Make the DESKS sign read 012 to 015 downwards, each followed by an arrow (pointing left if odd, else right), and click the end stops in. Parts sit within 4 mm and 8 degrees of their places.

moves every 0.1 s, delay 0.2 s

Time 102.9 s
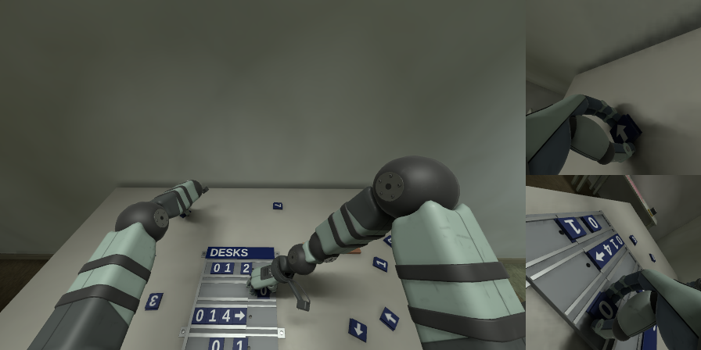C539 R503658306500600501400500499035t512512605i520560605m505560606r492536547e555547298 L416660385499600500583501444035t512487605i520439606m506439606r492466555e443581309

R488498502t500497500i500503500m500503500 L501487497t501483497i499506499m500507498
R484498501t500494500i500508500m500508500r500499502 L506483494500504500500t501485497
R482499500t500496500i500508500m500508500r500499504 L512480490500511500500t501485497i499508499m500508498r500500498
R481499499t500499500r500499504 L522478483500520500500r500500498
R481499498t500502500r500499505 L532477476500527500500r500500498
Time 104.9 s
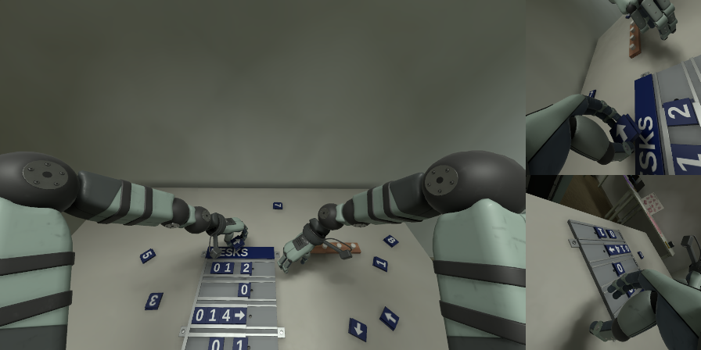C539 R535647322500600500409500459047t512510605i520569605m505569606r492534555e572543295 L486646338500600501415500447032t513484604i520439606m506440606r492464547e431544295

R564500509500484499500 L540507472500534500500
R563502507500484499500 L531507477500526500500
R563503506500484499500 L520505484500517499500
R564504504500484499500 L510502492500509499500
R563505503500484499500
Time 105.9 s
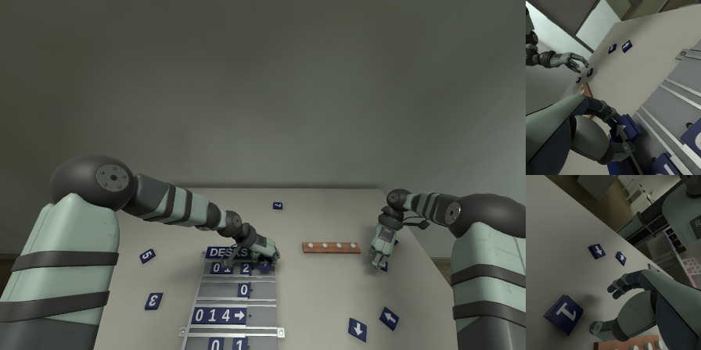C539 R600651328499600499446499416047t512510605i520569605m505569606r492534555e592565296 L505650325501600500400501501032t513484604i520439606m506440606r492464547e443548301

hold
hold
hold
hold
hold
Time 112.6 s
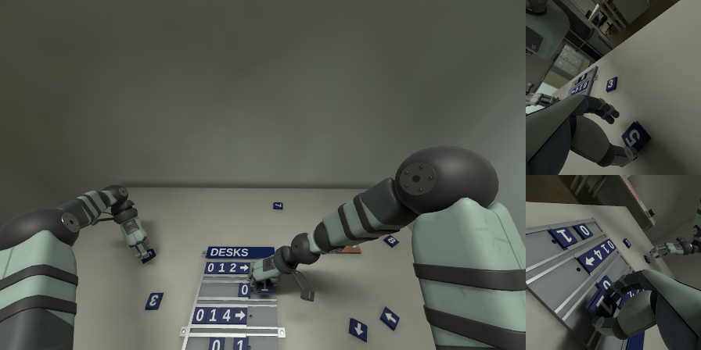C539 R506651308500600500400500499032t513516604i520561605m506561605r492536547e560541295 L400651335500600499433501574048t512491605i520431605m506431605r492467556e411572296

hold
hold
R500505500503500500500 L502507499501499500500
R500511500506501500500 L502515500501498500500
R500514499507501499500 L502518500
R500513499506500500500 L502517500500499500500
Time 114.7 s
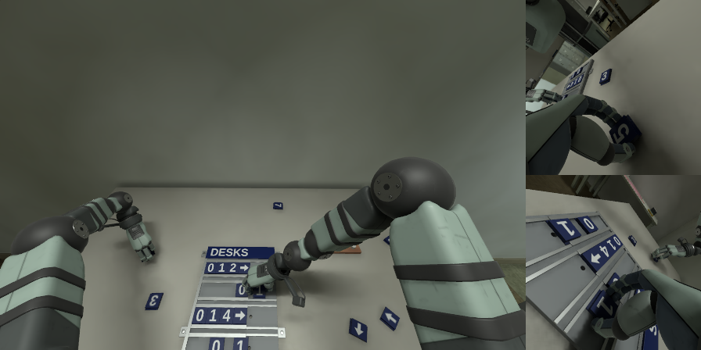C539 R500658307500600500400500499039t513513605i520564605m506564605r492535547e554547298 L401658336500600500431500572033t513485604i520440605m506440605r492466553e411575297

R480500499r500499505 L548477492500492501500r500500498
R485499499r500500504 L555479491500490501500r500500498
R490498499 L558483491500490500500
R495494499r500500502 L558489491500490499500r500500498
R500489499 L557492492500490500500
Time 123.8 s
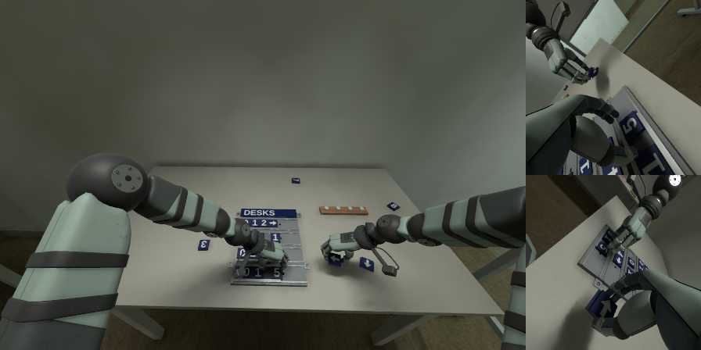C539 R553646324500600500402500522032t513515605i520560605m506560605r492535548e586539286 L509650324501600500402501479048t513491605i520431605m505430605r492466555e446545299

R457509492500489501500 L473495510500463501500
R473507495500493500500 L474496509501463500500
R488503497 L474496509501463500500
L474496509500463501500
L474497509500463501500
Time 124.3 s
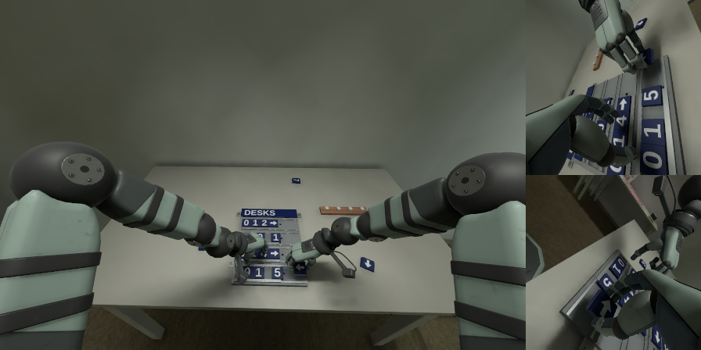C539 R531651320500600500400500501032t513515605i520560605m506560605r492535547e574542293 L495647329501600501437501423048t513491605i520431605m505430606r492466555e444539295

L474498509500463500500
R500500500 L474499510500463500500
L473499510500462500500
L473500509500462500500
L473501509500462500500
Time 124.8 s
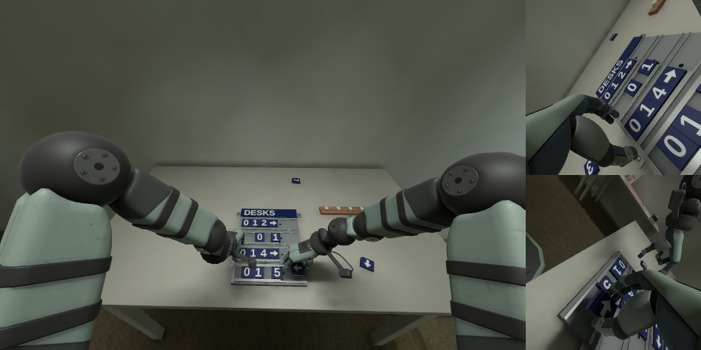C539 R531651320500600500400500501032t513515605i520560605m506560605r492535547e574542293 L480646334500600500499500400048t513491605i520431605m505430606r492466555e455536294

L473502509501463501500
L473502509501462501500
L473503509500462500500
L473503509500462500500
L473504509500463500500
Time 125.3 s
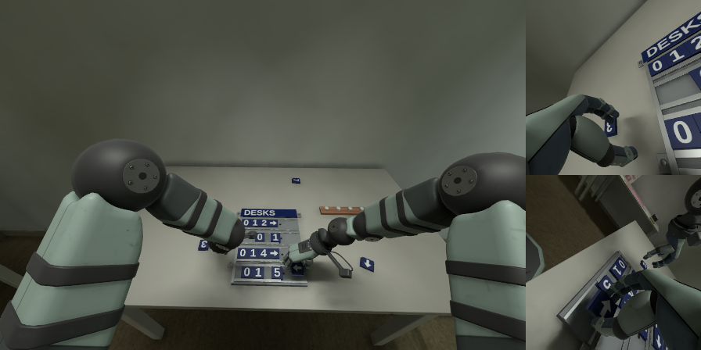C539 R531651320500600500400500501032t513515605i520560605m506560605r492535547e574542293 L466647340500600500564500423048t513491605i520431605m505430606r492466555e462541296

L473505509500464500500
L474506509500465500500
L476506508500467500500
L482506506500475500500
L488504503500484501500
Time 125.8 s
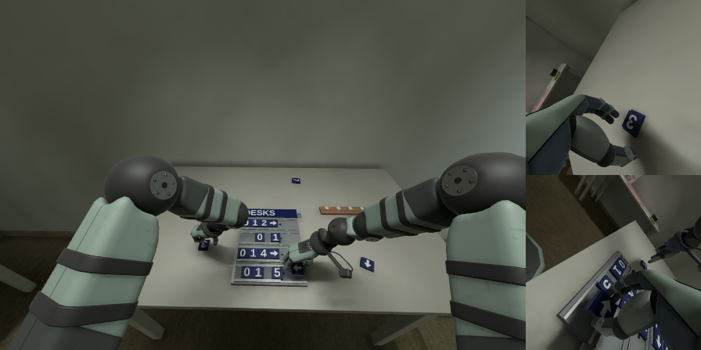C539 R531651320500600500400500501032t513515605i520560605m506560605r492535547e574542293 L452650345500600500598500479048t513491605i520431605m505430606r492466555e461551302

L494502500500492501500
hold
hold
hold
L500497485
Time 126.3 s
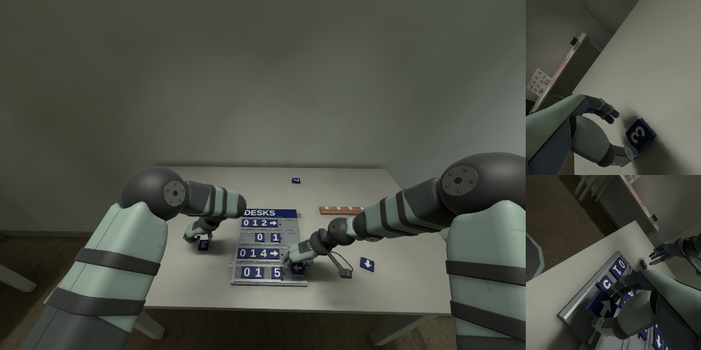C539 R531651320500600500400500501032t513515605i520560605m506560605r492535547e574542293 L448651346499600499600501501048t513491605i520431605m505430606r492466555e461555304

L500495471
L499497464e484487496
L499502466501500500500
L500503479
hold
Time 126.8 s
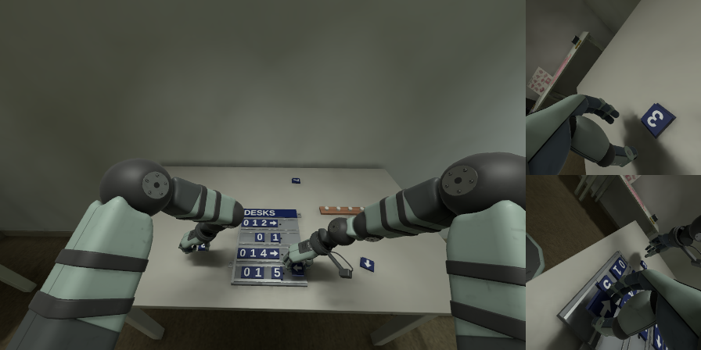C539 R531651320500600500400500501032t513515605i520560605m506560605r492535547e574542293 L448651333500600500600500500048t513491605i520431605m505430606r492466555e456550302

L500499499
hold
L499500499
R499505499504500500500 L500500505
R498511499507499500500 L500501514500500499500
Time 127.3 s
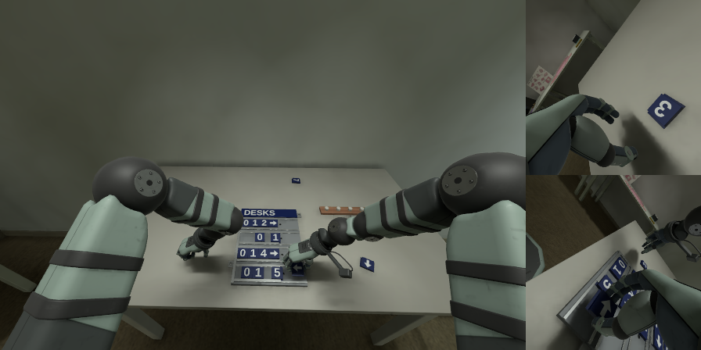C539 R531651320500600500400500501032t513515605i520560605m506560605r492535547e574542293 L448651331499600500600501500048t513491605i520431605m505430605r492466555e455550302

R498515499507499500500 L501502526
R499514499506500500500 L502504534
R499511499 L502503530
R499507499 L501502520500499500500
R499503497 L500506509
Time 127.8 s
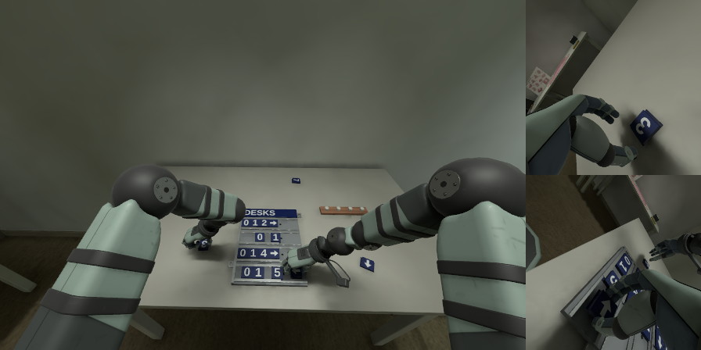C539 R530658320500599510400500501032t513515605i520560605m506560605r492535547e574546296 L448653345500600500600500501048t513491605i520431605m505430606r492466555e460556304

R499501495 L500512502
R499501495499500500500 L500515499
R498501496496500500500t501512498i500495499m499494498r500501500 L499514499
R498501498494500500500t500504500i500498500m500498500r500501500 L499511499
R497500499494500500500t501500500i500501500m500501500r500499500 L500507499t500498500i500502500m500502500
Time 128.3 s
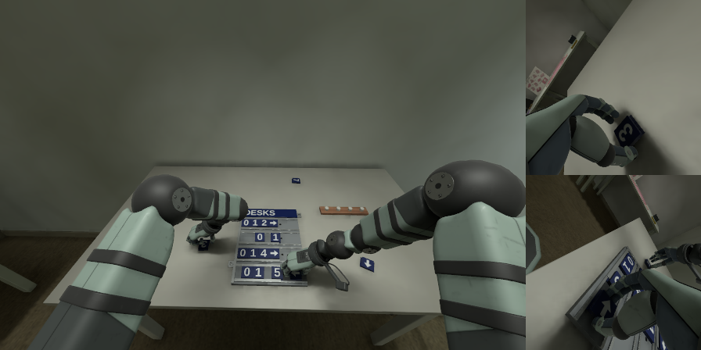C539 R530659319500600508400500501032t512515605i520559605m505560605r492536547e573547296 L448659348500600500600500501048t513491605i520431605m505430606r492466555e462562306

R496500500495500500500t501500500r500499500 L500504498t500495500i500505500m500505500
R495499500496500500500t501500500i500501500m500501500 Lt500495500m500505500
R491498501i500501500m500501500 Lt500495500i500505500m500505500
R487498501t500498500i500503500m500503500 L500501499t500496500i500505500m500505500
R485498501500500504500t500494500i500507500m500508500r500499502 Lt500496500m500505500
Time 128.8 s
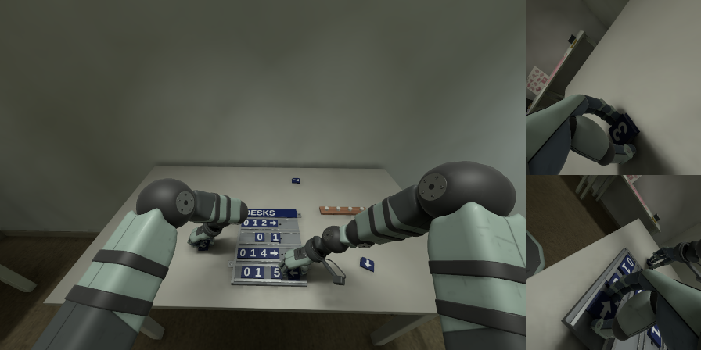C539 R527658320500600500400500501036t513513605i520561605m505561606r492535547e572548298 L448661348500600500600500501039t513487605i519436605m505434605r492466555e462564306

R486497500500500509500t500495500i500507500r500499505 Lt500496500i500504500m500505500
R486496499500500513500t500498500r500500505 L500500499t500499500i501500500m500505500
R485496499500500513500r500499505 L500499499i500499500m500502500
R484498500500500509500t500501500 L500494499t500494499i500502499m500502499
R484499500r500500502 L500489498500501500500t501488498i499505499m500504498r500500498
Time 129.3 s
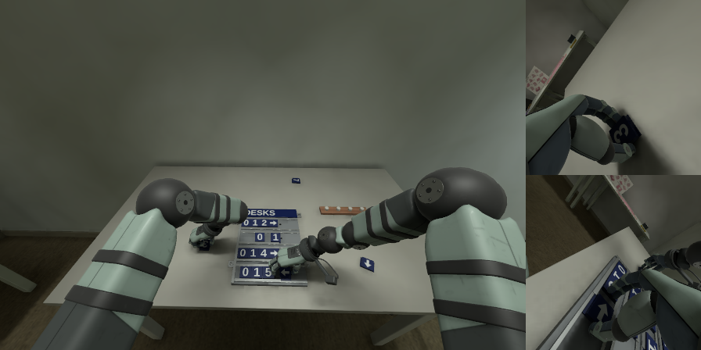C539 R519657320484599500401484501048t512508605i520569605m505569606r492534553e575553299 L448660348500600500600500501035t512487605i520439605m505439606r492466555e462564306

R484499499r500500501 L503484498500505500500t501484497i499507499m500506498
R486499498 L509481499500511500500m500507498r500500498
R490499498r500500501 L519478501500521500500i500508499r500500498
R495499499 L527478501500530500500m500508498r500500498
R499498499 L531482501500535500500r500500498
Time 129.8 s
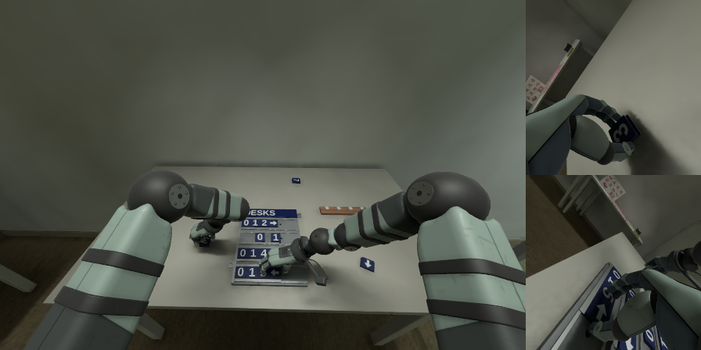C539 R512657320481598500402481501050t512507605i520569605m505569606r492534555e572555300 L453652348500600500599500484032t513484604i520440605m505439605r492466553e463555303

R502496499t501504500 L532487501500537499500
R502492499t501505500 L532492502500537499500t501485497m500507498r500500498
R502489499501499499500 L532495502500537500500
R508487500501497494500t500501500 L533496502500537500500
R516486501500493490500 L533496502500537499500r500499498
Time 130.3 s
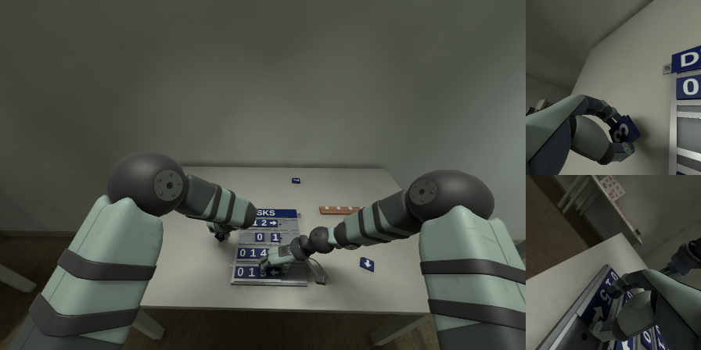C539 R512654320481598500402481500046t513510605i520569605m505569606r492534556e573552299 L470646349500600500567500426032t513485604i520440605m506440605r492466550e466544297

R530487502501487487500t500499500 L532497502500537499500
R544489503501482488500 L532498501500537499500
R553491504501479492500 L533498502500537499500
R557493504501478497500 L533499502500537500500r500499499
R558495504500477499500 L533500502500537500500
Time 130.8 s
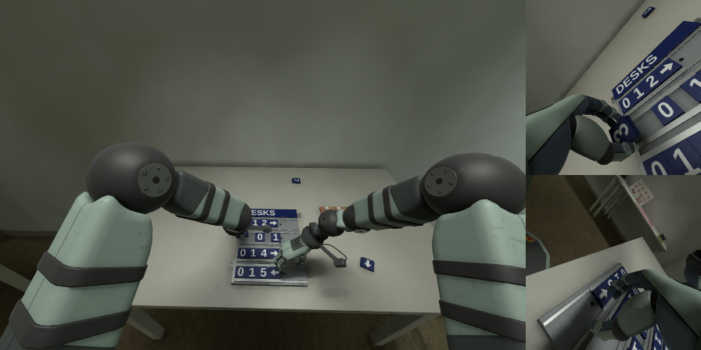C539 R531648322499600500403499475047t513510605i520569605m505569606r492534556e572543295 L488645351500600500505500400032t513485604i520440605m506440605r492465548e464540295

R558497504500477500500 L533501502500537499500
R557499504500477500500 L532501502500537499500
R557501504500477499500 L532501501500537499500
R557504504500477499500 L532502501500538500500
R557506504500477499500 L533503501500538500500
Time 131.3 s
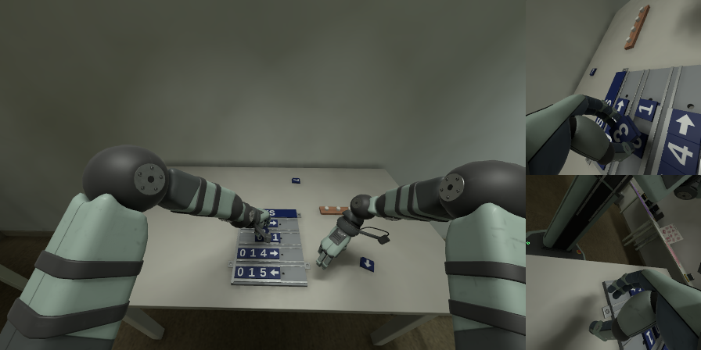C539 R562647325499600500422500437047t513510605i520569605m505569606r492534556e578548295 L506646353500600500441500419032t513485604i520440605m506440605r492464547e460544298

R555508504500478499500 L533504502500537499500
R551508503500480499500 L533504502500537499500
R537508502500485500500 L531505501500536499500
R523506501500490500500 L528506501500533499500
R510503499500495499500 L520505500500525499500
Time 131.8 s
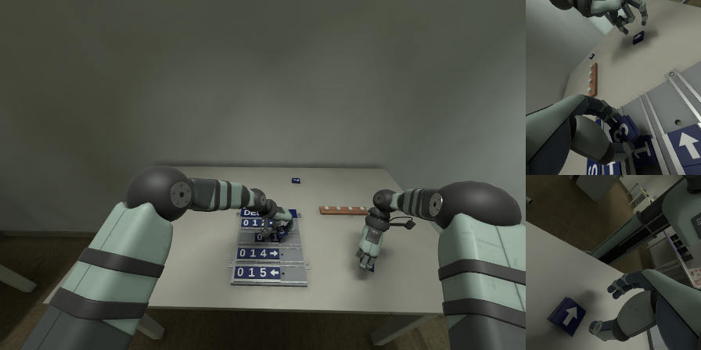C539 R589651327499600500451500413047t513510605i520569605m505569606r492534556e584560298 L524648354500600500403500476032t513485604i520440605m506440605r492464547e465558304

R502500499 L513503499500516500500
L505501499501507500500
hold
L499499499500500499500
hold
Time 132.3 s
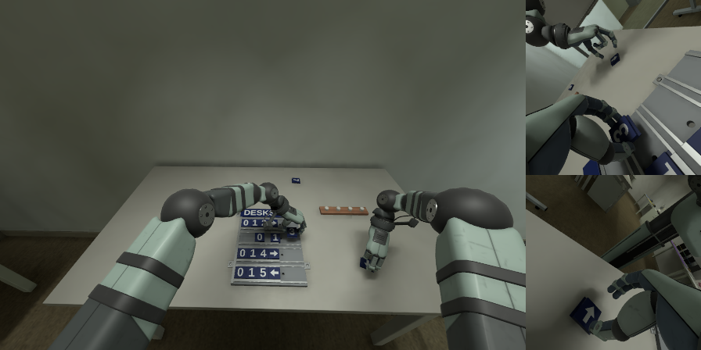C539 R592652327500600500455500411047t513510605i520569605m505569606r492534556e584562299 L530650355500600500400500502032t513485604i520440605m506440605r492464547e470569305

hold
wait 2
R499499498
R498500498 Lt502485497m499507498
L498499499
hold
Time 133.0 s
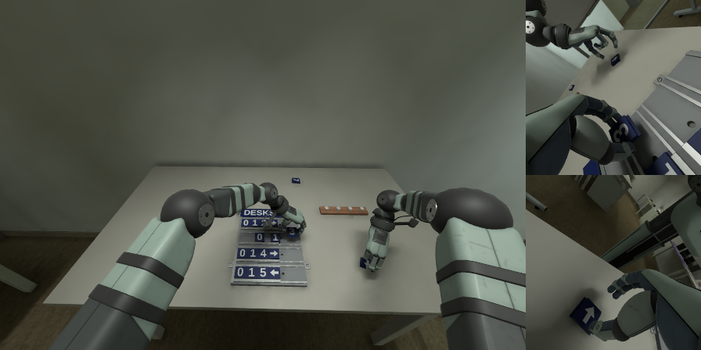C539 R592652327500600500454500411047t513510605i520569605m505569606r492534556e584562299 L530650355500600500400500502032t513485604i520440605m506440605r492464547e470570306

hold
hold
R501506501 L499505497502500500500
R503514503500499500500 L499511496504499500500
R502518502 L499513496504499500500
R501516501 L499512497504499500500
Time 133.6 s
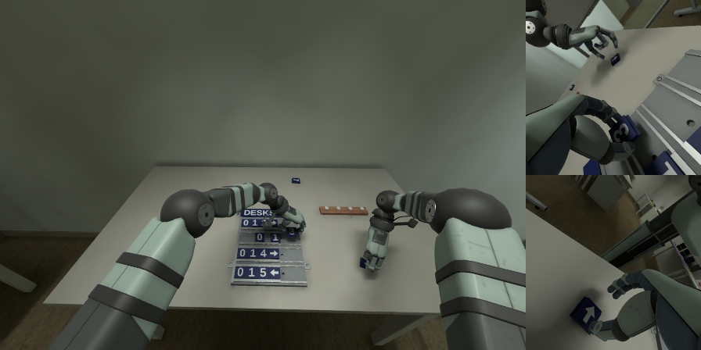C539 R593654328500600500455500411047t513510605i520569605m505569606r492534556e585566300 L530652354500600502400500502032t513485604i520440605m505440605r492464547e470569306

R499512500 L499510497
R499507499t500502500i500498500m500498500 L499507498
R499503499t500505500i500495500m500495500 L499504497
Rm500495500 L498501495
R499500498t500504500i500495500m500494500 L498501494499500500500
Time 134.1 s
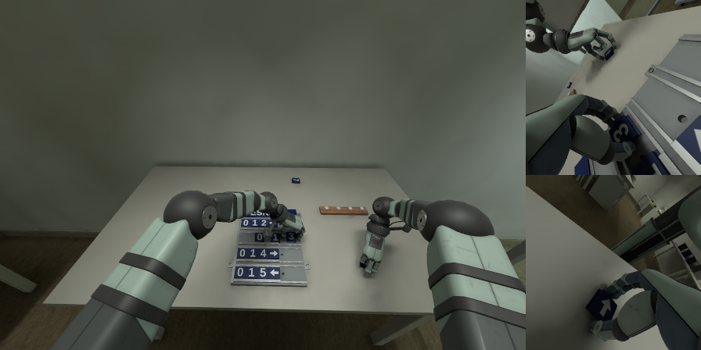C539 R593661329500600500455500411045t513510605i520568605m505568606r492534556e586571300 L530658354500600506400500501032t513485604i520440605m505440605r492464547e471571305

Rt500504500i500495500m500494500 L498501496498500500500t501489498i499506499m500505499
Rt500504500i500495500m500495500 L497500497497500500500t500496500i500502500m500502500
Rt500499500i500495500m500495500 L496500498496500500500t501500500i500499500m500500499
R499499499t500504499i500499499m500498499 L495499499t501501500m500500499
R499498499t500510498i500497499m500496498r500500498 L494499500498501500500i500499500m500499500
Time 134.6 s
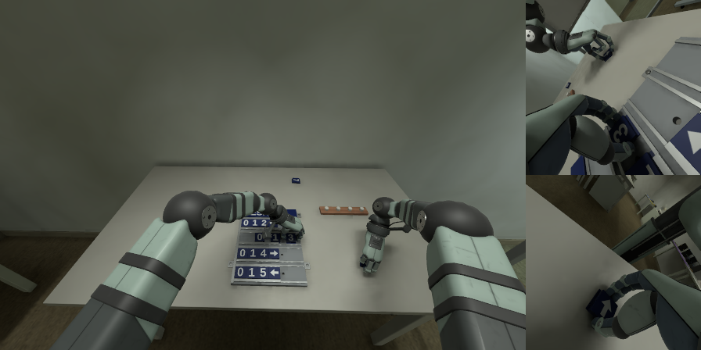C539 R593661329500600500455500411034t513515605i520561606m505562606r492534556e586571300 L529658353500600503400500500034t512485605i520439606m505439606r492464547e470571306

R499493498t501517497i499495499m500495498 L489498501t501501500i500499500m500499500
R497488498r500500497 L484497502t500503500i500497500m500497500
R492483501500503500500i499493499m500493498 L480497501t500506500i500492500m500493500r500501502
R485480504500507500500i500492498r500500498 L479498500t500505500i500493500r500502505
R474478508500513500500r500500498 L479499499t500502500r500502505
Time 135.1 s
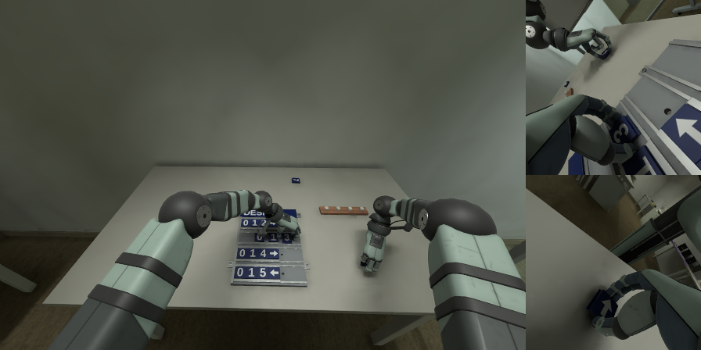C539 R593658329500600500455500411032t513516604i520561605m506561605r492534553e585567300 L524657353500600500400500501039t513488605i520436606m505436605r492464547e466570307

R463478512500518500500 L479499500i500499500r500501505
R456478515500521500500i499493499r500500498 L482499500r500500504
R455481516500523500500 L487498499
R454488517501523500500r500500498 L493494499
R454494516501523500500 L497489499
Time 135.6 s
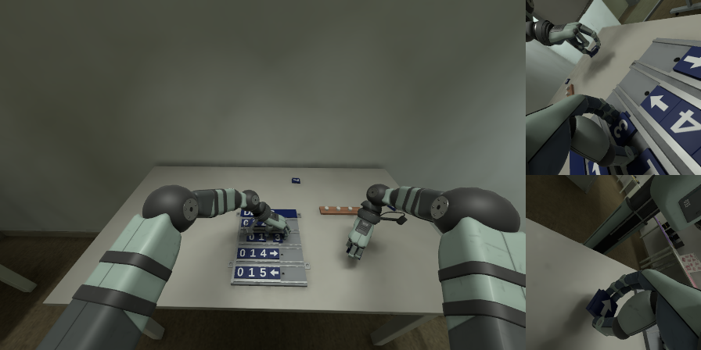C539 R576647336500600500431500428032t513516604i520561605m506561605r492534550e585559297 L514657354500600500400500501048t513491605i520431606m505431605r492466554e461568307

R454499516500523501500 L492484497
R454501516500523501500r500501499 L483481496
R455503516500523500500e494504504 L468479495
R454504516500523500500 L455478494
R455506516501523500500t502515497r499501499 L446479493
